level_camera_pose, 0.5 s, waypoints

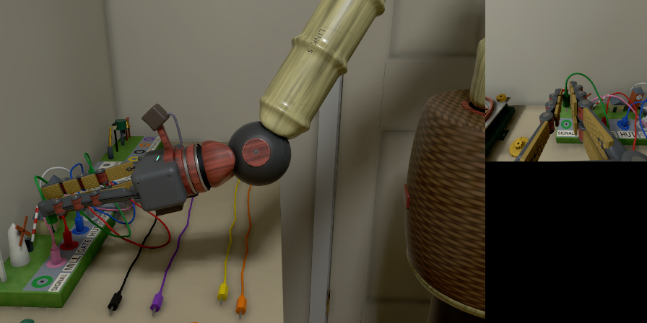R -250 282 580, -97 24 1, 1 -1 100, 13. Base. Camera 433, 0 36 93, 100 1 0
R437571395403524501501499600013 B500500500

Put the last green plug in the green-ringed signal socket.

R431587395401511501501499600000
